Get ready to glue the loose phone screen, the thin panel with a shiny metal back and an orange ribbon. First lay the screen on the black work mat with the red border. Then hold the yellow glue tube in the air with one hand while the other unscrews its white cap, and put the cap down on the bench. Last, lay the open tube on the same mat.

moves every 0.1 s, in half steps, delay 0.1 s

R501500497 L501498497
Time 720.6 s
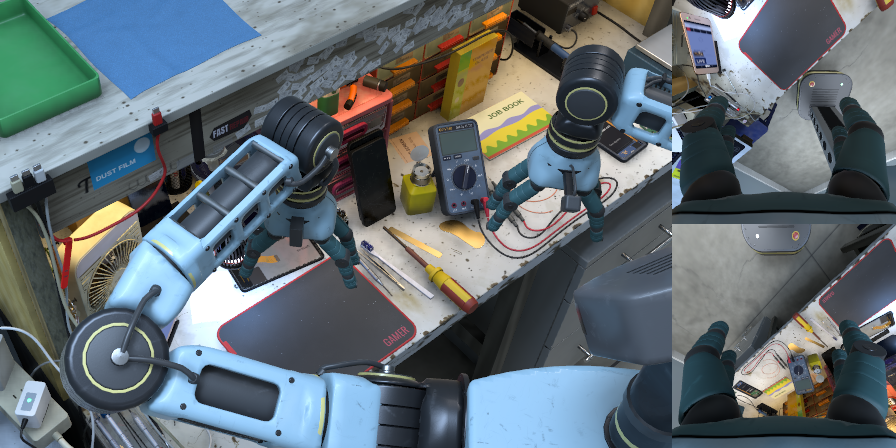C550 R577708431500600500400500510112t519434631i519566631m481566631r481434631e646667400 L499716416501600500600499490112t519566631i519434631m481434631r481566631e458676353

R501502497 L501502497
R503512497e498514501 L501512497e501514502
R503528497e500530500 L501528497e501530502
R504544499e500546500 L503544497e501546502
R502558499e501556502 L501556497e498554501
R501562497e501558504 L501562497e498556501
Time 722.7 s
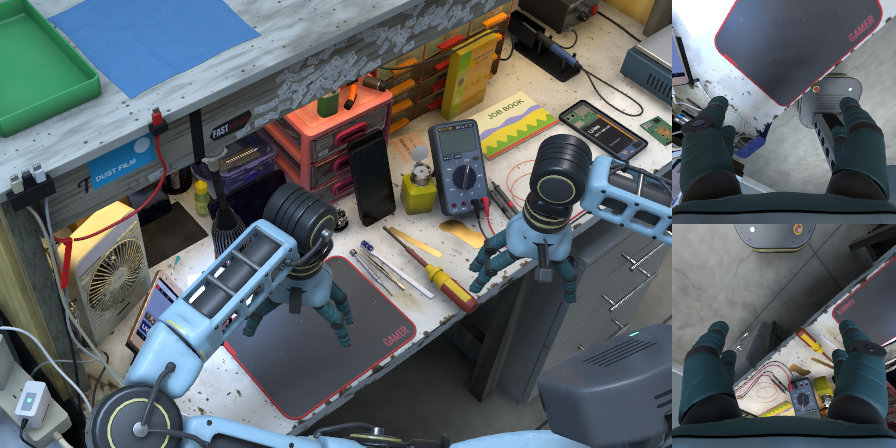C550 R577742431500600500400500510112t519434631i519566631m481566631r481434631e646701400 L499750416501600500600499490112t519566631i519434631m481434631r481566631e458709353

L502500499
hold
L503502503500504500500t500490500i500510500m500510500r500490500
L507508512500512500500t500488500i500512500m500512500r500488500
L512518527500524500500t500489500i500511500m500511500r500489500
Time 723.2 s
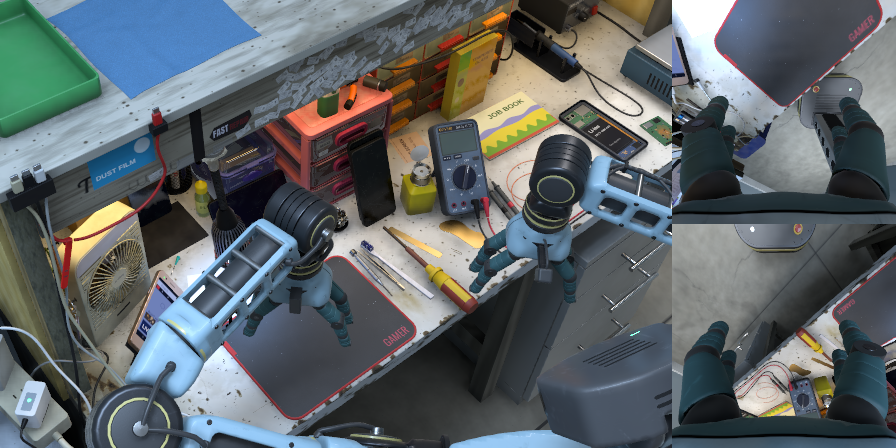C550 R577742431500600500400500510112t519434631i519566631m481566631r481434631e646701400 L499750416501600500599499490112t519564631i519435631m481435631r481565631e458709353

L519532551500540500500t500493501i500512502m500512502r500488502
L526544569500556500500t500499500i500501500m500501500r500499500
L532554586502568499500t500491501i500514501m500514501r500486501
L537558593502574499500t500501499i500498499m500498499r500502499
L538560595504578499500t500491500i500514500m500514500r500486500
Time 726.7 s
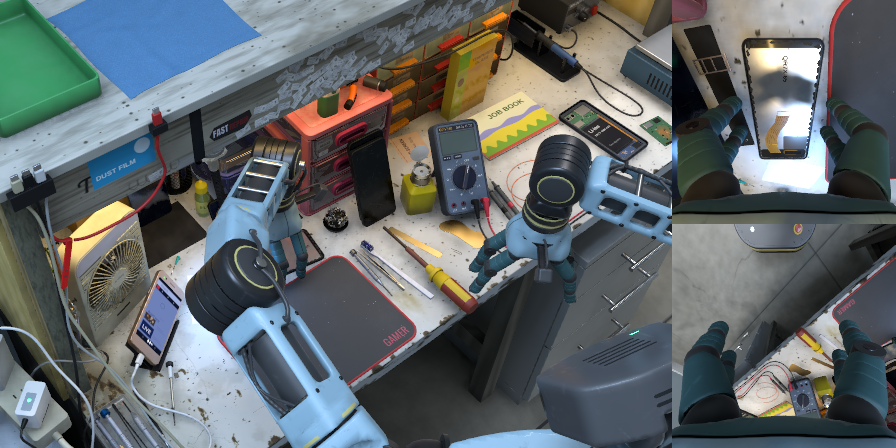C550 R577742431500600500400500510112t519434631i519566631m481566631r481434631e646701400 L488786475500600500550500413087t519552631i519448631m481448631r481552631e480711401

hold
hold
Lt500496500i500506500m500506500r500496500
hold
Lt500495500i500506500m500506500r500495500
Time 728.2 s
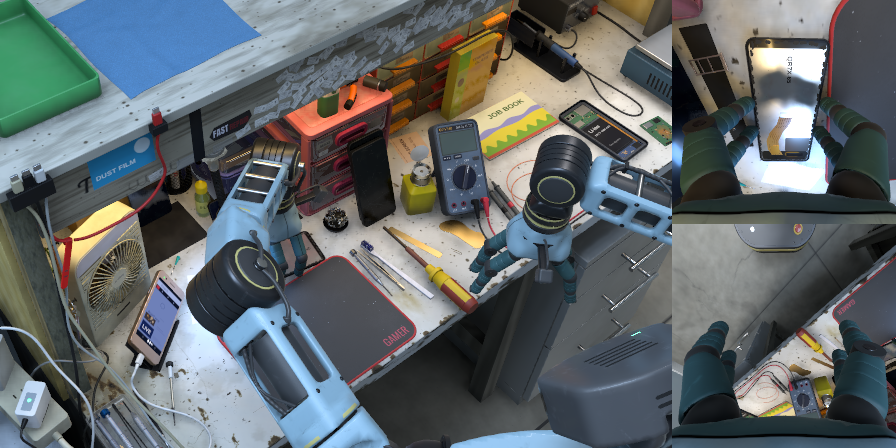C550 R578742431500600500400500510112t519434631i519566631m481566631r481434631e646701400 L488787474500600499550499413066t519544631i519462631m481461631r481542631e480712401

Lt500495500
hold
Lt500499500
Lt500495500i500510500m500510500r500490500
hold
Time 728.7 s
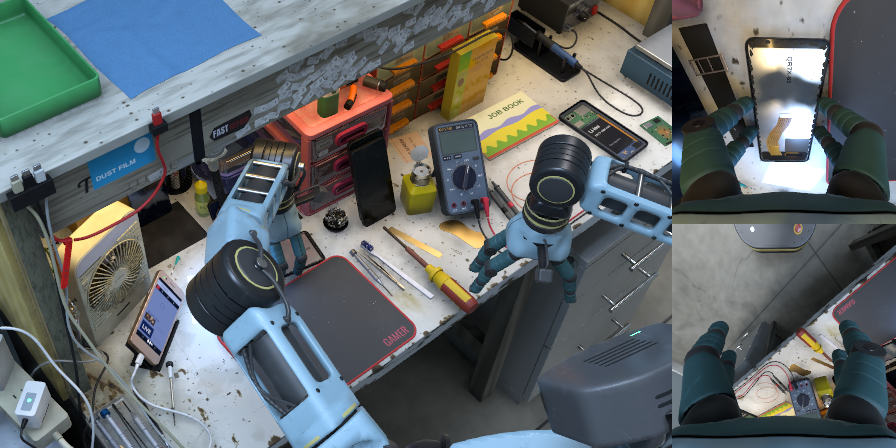C550 R578742431500600500400500510112t519434631i519566631m481566631r481434631e646701400 L488787475500600499550500413065t519542631i519461631m481461631r481543631e480712401

Lt500494500i500510500m500510500r500489500
Lt500493500i500511499m500511499r500489499
Lt500492499i500512498m500511498r500489498
Lt500492499i500512498m500512498r500487498
Lt500491499i500513498m500514498r500486498
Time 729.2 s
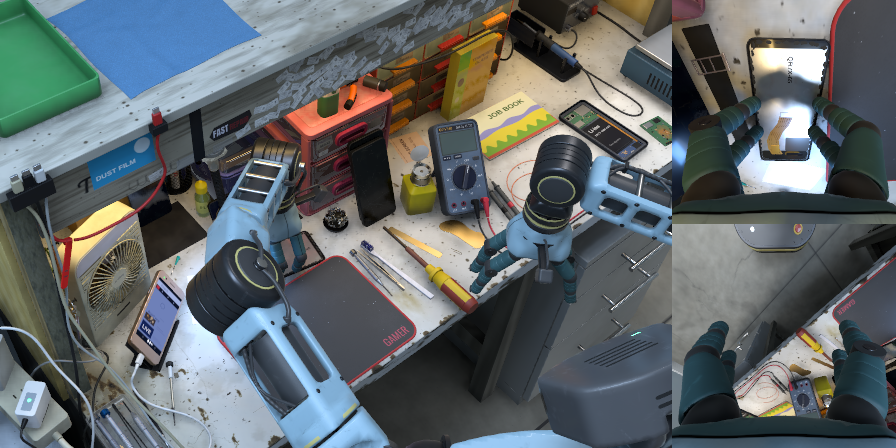C550 R578742431500600500400500510112t519434631i519566631m481566631r481434631e646701400 L488787475500600500550500413052t519537631i519468631m481468631r481536631e480711401

Li500514497m500515497r500484498
Lt500489499i500516497m500516497r500483498
Li500517496m500518496r500481497
L501502497t500488499i500519496m500519496r500480497
L501498497t500487498i500520495m500521495r500479496
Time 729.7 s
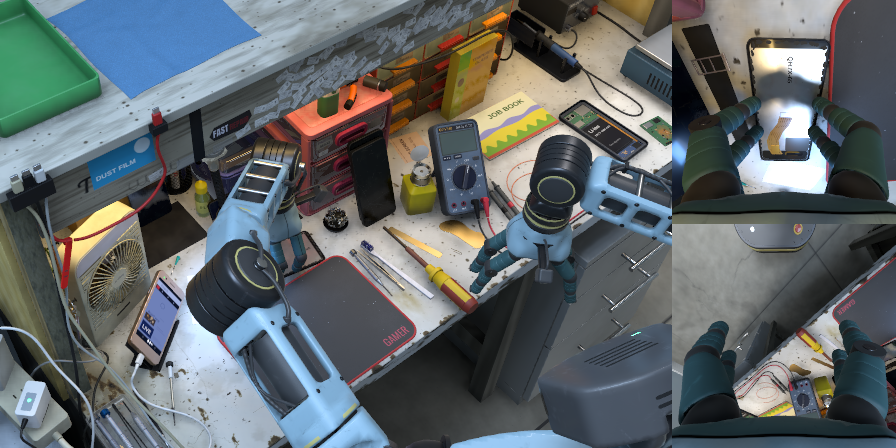C550 R578742431500600500400500510112t519434631i519566631m481566631r481434631e646701400 L488787475500600500550500413052t519537631i519468631m481468631r481536631e480711401

L503490497t500486498i500521495m500522495r500477496
L509480490t500485498i500523494m500523494r500476495
L518468480
L535466461
L548470446500496500500
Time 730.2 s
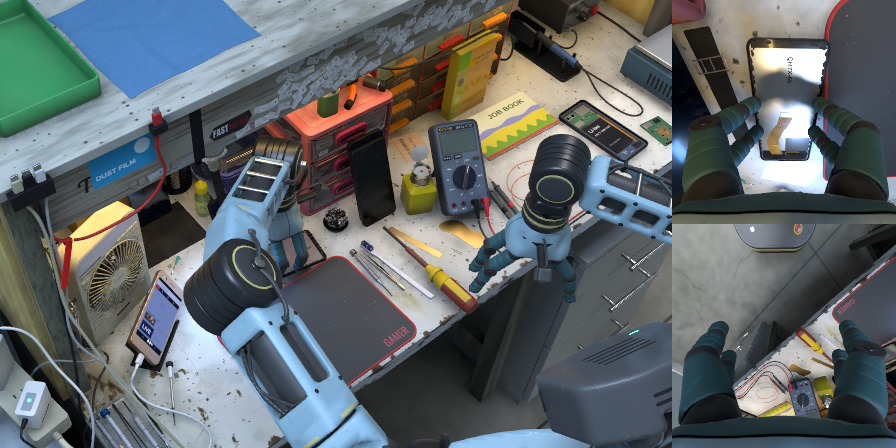C550 R577742431500600500400500510112t519434631i519566631m481566631r481434631e646701400 L489784474500600500550500413052t519537631i519468631m481468631r481536631e480710400

L560480433500490500500
L567492428500484500500
L566504431500480500500
L557514440499478498500
L540520457499482498500
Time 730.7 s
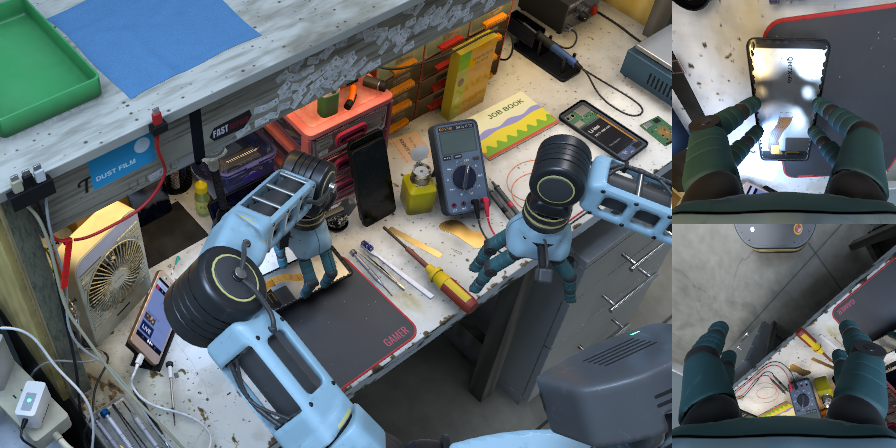C550 R577742431500600500400500510112t519434631i519566631m481566631r481434631e646701400 L501781461499600501556501417052t519537631i519468631m481468631r481536631e476703392

L523522475
L510518488
L506514493
hold
hold
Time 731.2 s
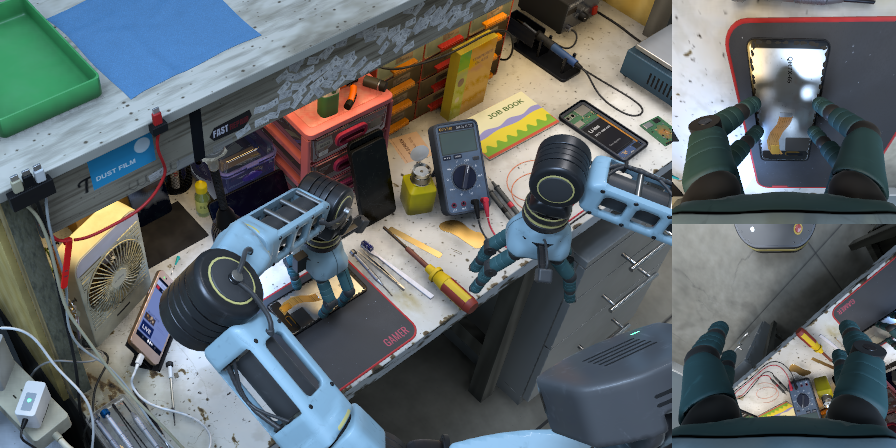C550 R577742431500600500400500510112t519434631i519566631m481566631r481434631e646701400 L506785455500600500563500422052t519537631i519468631m481468631r481536631e475703390

hold
hold
Lt500491499i500514497m500515497r500484498
Lt500503501i500496501m500497501r500500501
Lt500511500i500484500m500484500r500511500
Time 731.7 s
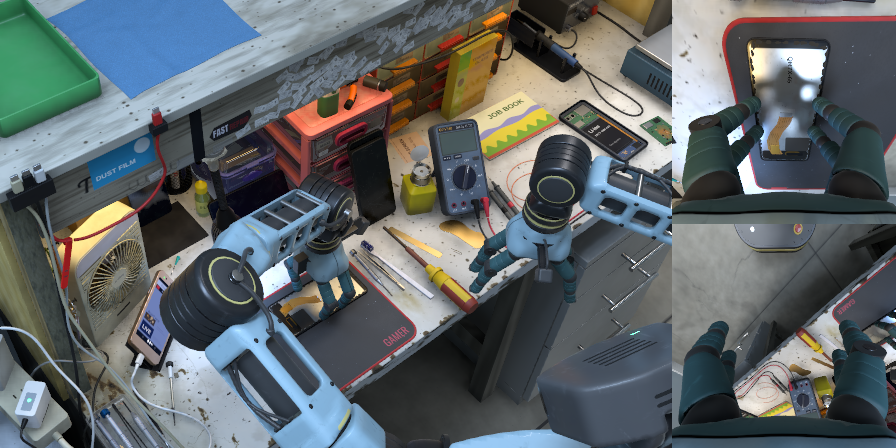C550 R577742431500600500400500510112t519434631i519566631m481566631r481434631e646701400 L507786455500600500563500422052t519537631i519468631m481468631r481536631e475703391

Lt500513500i500481500m500482500r500514500
Lt500513499m500483499r500515499
Lt500505500i500492500m500492500r500508500
Lt500501500i500498500r500502500
hold
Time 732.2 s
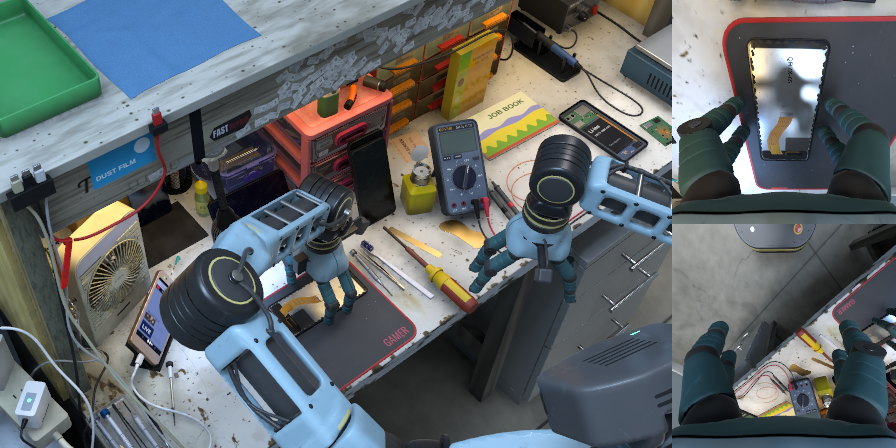C550 R577742431500600500400500510112t519434631i519566631m481566631r481434631e646701400 L507786455500600500563500422083t519550631i519451631m481451631r481550631e475703391

L499490498500498500500t500499500m500501500
L500480500501496502500e497502499
L498468505505486502500e498496494
L495462510511472507500
L488466519521450509500
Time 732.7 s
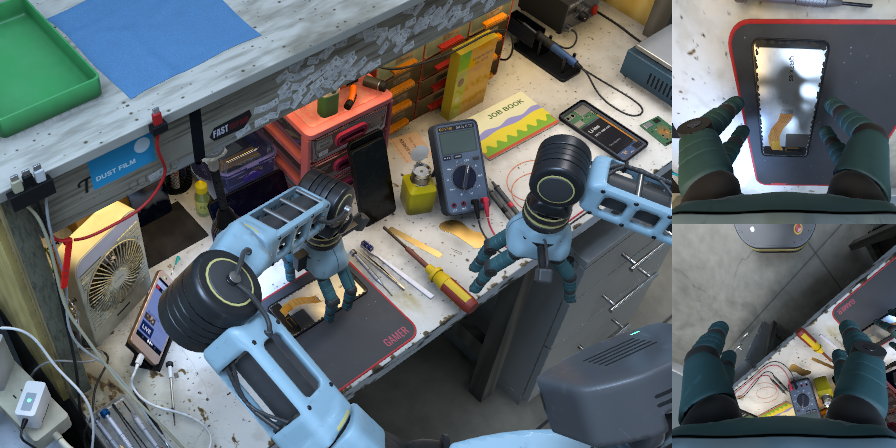C550 R577742431500600500400500510112t519434631i519566631m481566631r481434631e646701400 L506783455499600501565501424083t519549631i519451631m481451631r481550631e474703390

L485474527528430513500
L480480533537418514500
L478480538544412514500t500506500i500494500m500494500r500506500e516476498
L477474541548414510500t500517500i500483500m500483500r500516500e509486497
L477466541556416507500i500484500e502496499
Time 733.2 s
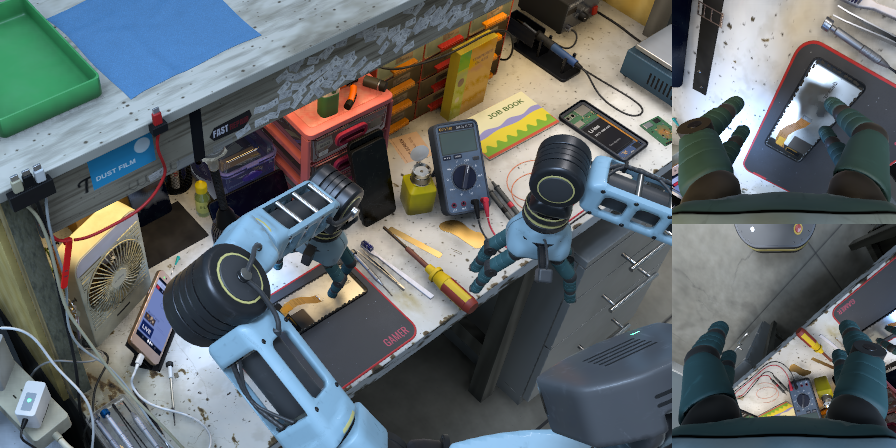C550 R578742431500600500400500510112t519434631i519566631m481566631r481434631e646701400 L502778462486597519592520466084t519550631i519450631m481450631r481550631e477697388

L474458544561420503500e500496496
L472452545566422501500e497502497
L468444546571426497500e499500498
L464438547574430494500
L458430548579436490500
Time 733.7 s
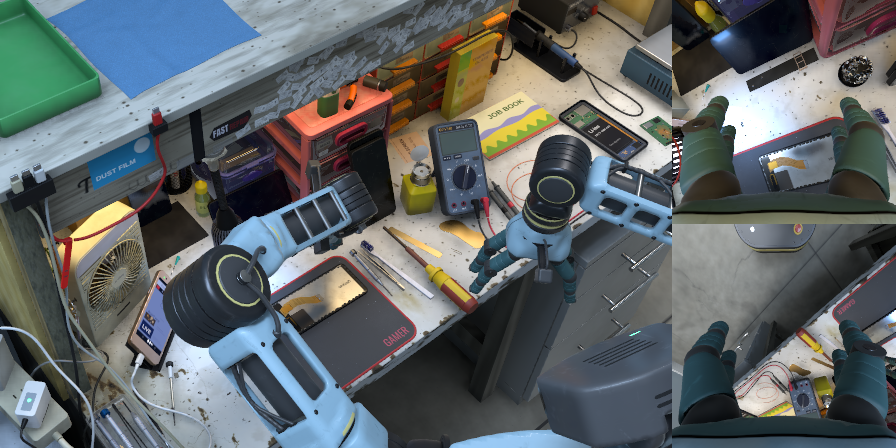C550 R577742431500600500400500510112t519434631i519566631m481566631r481434631e646701400 L496769473465582545592520534112t519566631i519434631m481434631r481566631e477696387

L454426549582442486500
L451422546584450484500
L454424543579456483500
L461436534565468486500
L472452523548478491500
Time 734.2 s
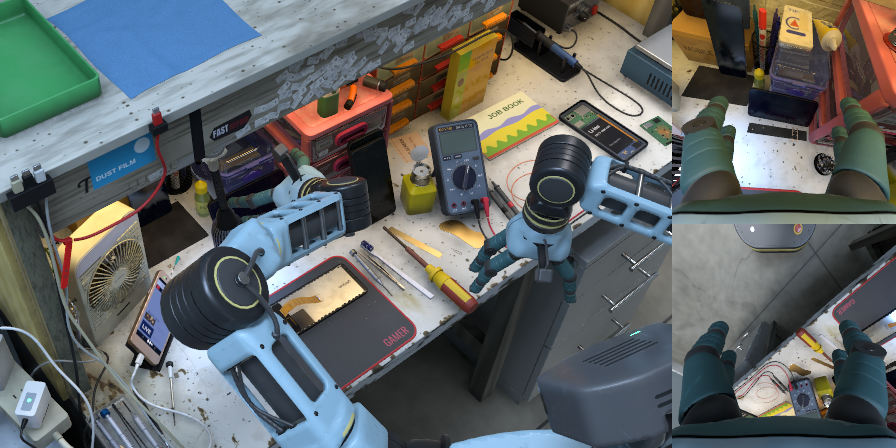C550 R577742431500600500400500510112t519434631i519566631m481566631r481434631e646701400 L485753484449554567568478570112t519566631i519434631m481434631r481566631e477696386

L485472512528488496500
hold
hold
hold
hold
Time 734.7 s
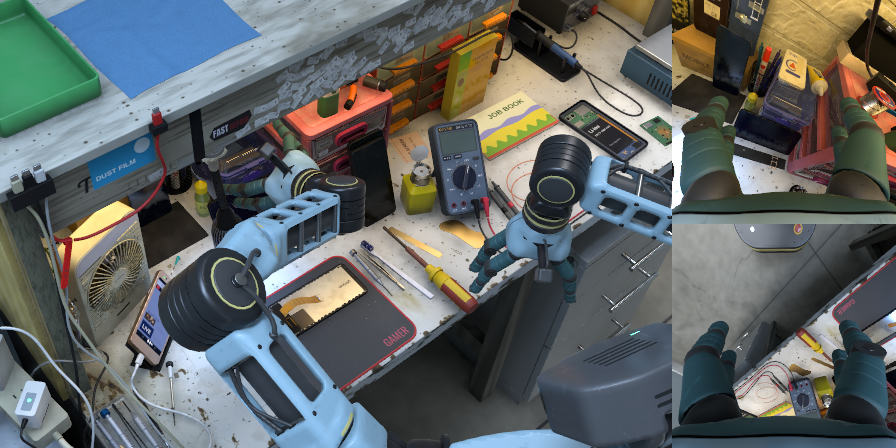C550 R577742431500600500400500510112t519434631i519566631m481566631r481434631e646701400 L482746487444541572560460570112t519566631i519434631m481434631r481566631e476697386

L494498507
L485498518
L470500539499500498500
L458502554
L447502569497500499500
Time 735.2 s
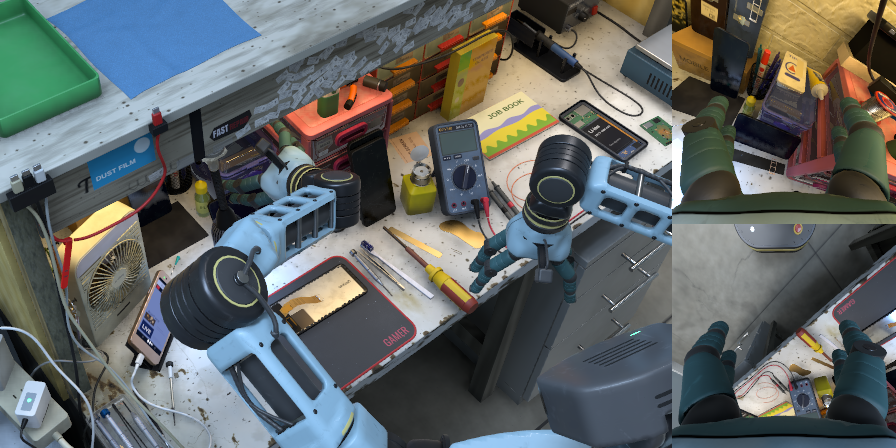C550 R577742431500600500400500510112t519434631i519566631m481566631r481434631e646701400 L479746491444541572560460570112t519566631i519434631m481434631r481566631e477697387

L443502575
L441502576500500500500
L444502574
L447502569
L453504562
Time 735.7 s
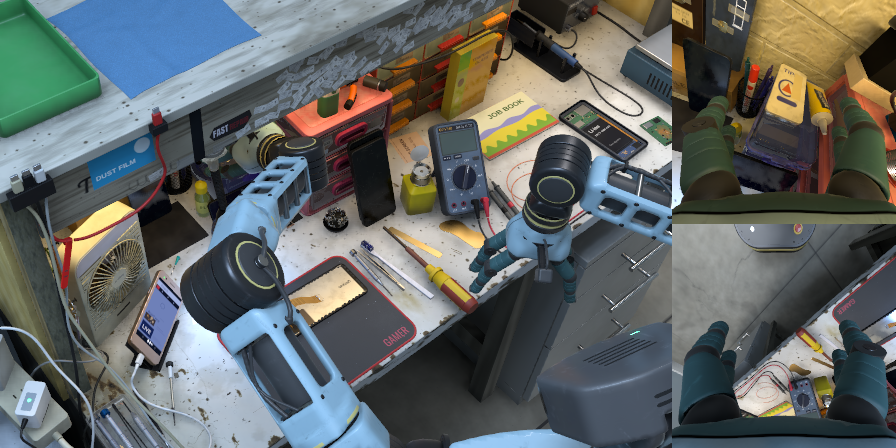C550 R577742431500600500400500510112t519434631i519566631m481566631r481434631e646701400 L467748507444543571559461571112t519566631i519434631m481434631r481566631e481702396

L459508551
L469510542
L476514533
L483514523
L489512517
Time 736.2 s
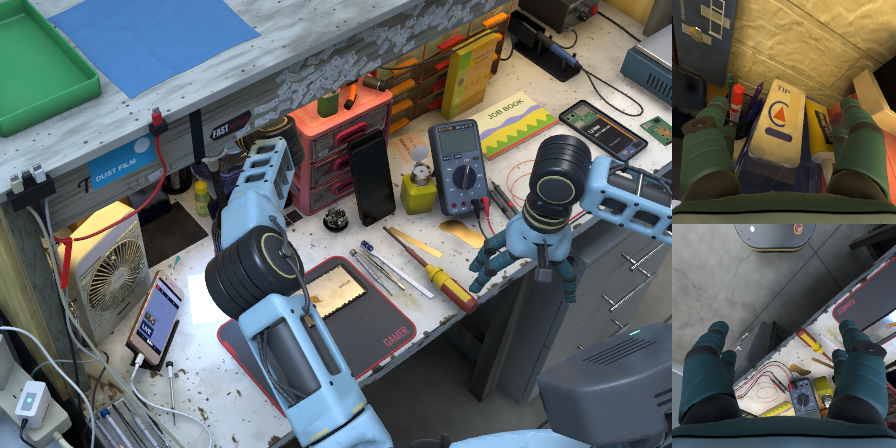C550 R577742431500600500400500510112t519434631i519566631m481566631r481434631e646701400 L458750518444542571559460570112t519566631i519434631m481434631r481566631e487709404

L493508509500500500500
L500504500
L505500492
L514500480
L521498471
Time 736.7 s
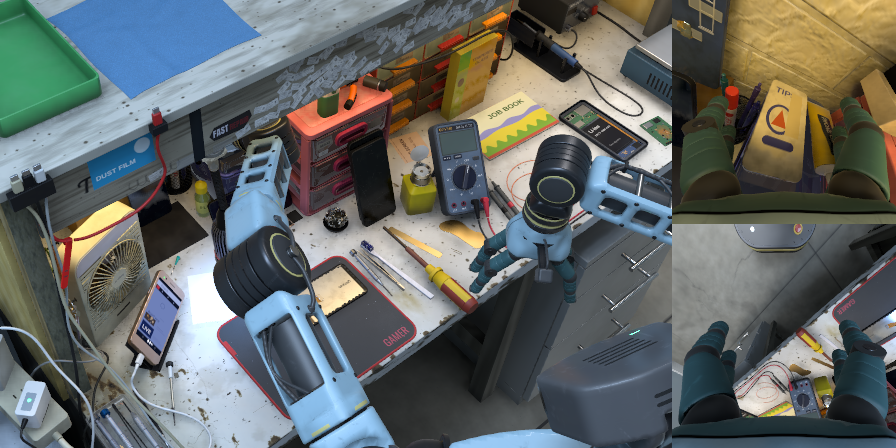C550 R578742431500600500400500510112t519434631i519566631m481566631r481434631e646701400 L457752521444543571559460570112t519566631i519434631m481434631r481566631e488711406

L527498464
L528498462
L530498461e481484477
L530498461
L529498464
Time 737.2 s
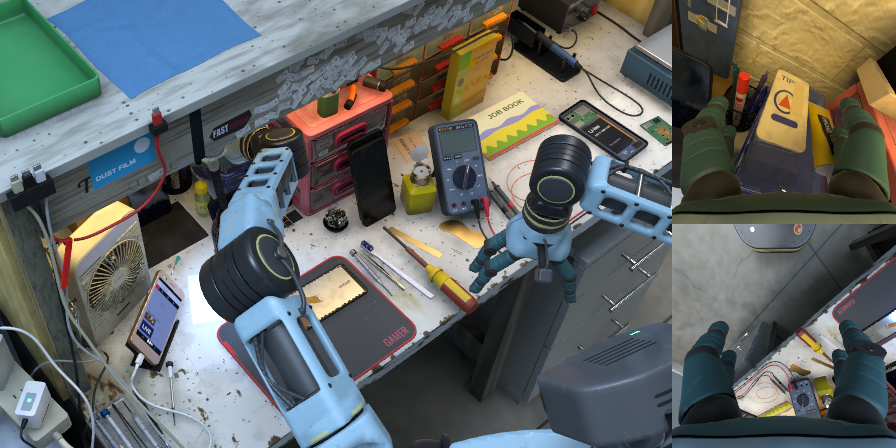C550 R578742431500600500400500510112t519434631i519566631m481566631r481434631e646701400 L462752514444542571559460570112t519566631i519434631m481434631r481567631e484706402

L525500465
L522500473
L516500479
hold
L504498494
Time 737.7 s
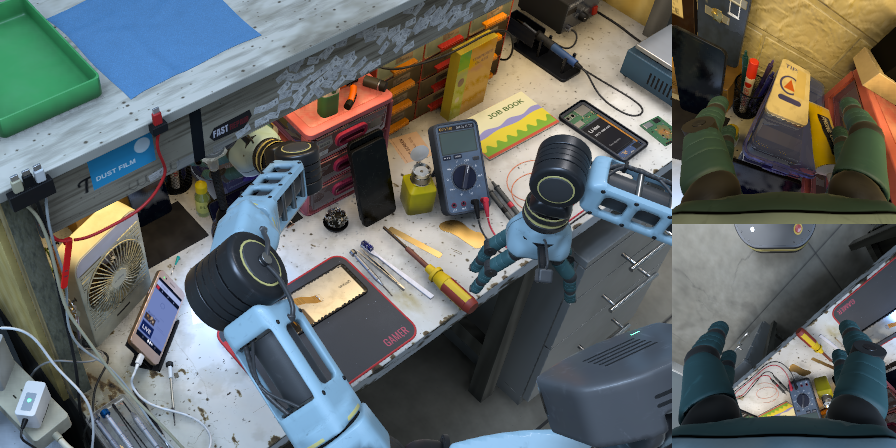C550 R578742431500600500400500510112t519434631i519566631m481566631r481434631e646701400 L467752508444542571559460570112t519566631i519434631m481434631r481567631e481704397

L503498497
Lr500498501
hold
hold
L503492497
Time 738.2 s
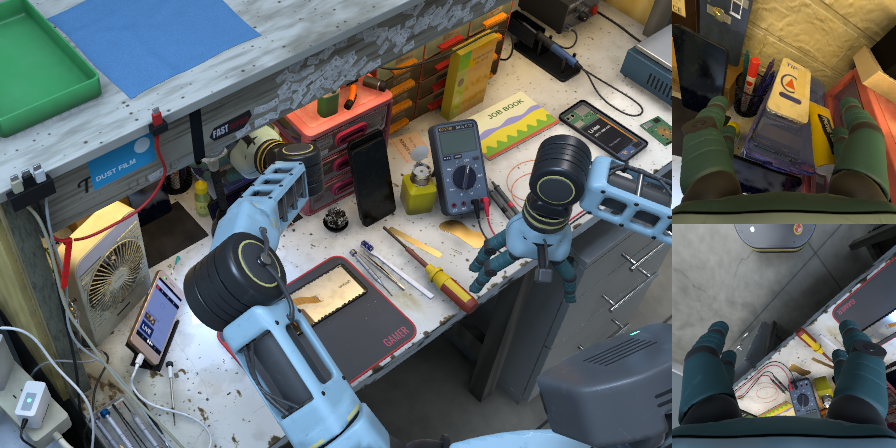C550 R577742431500600500400500510112t519434631i519566631m481566631r481434631e646701400 L467752507444543571559460570112t519566631i519434631m481434631r481567631e481703397

L506486493t500494500i500506500m500506500r500493500
L513476484t500488500i500512500m500512500r500488500
L521472471t500488500
L538474452t500488500i500511500m500511500r500490500
L550482439502500499500t500488500i500511500m500510500r500489500
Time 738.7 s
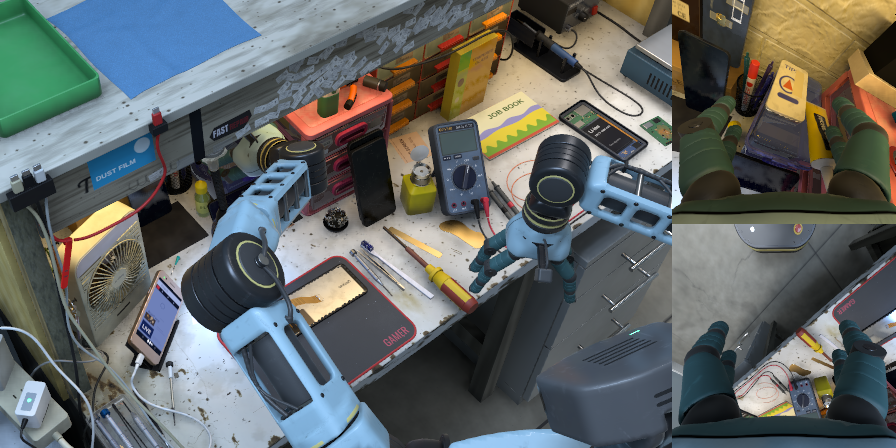C550 R577742431500600500400500510112t519434631i519566631m481566631r481434631e646701400 L469749505444543571559460570097t519556631i519443632m481443632r481557632e481702395

L557490434507498495500t500488500i500511500m500511500r500489500
L556494439513494489500t500488500i500511500m500510500r500490500
L546496453522488479500t500488500i500511500m500510500r500490500
L536496470532484471500t500488500i500511500m500511500r500489500
L529498485542482463500t500488500i500511500m500511500r500489500
